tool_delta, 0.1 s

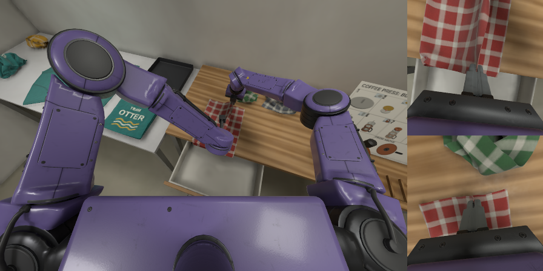R 174 611 550, 9 97 23, 94 0 -34, 2. L 78 575 269, 14 91 40, 94 0 -33, 2. Base. Head 0 62. Camera 1522, 0 88 47, 100 0 0

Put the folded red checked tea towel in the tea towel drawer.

R500501500499500500498 L499502501500500500501 B500500500
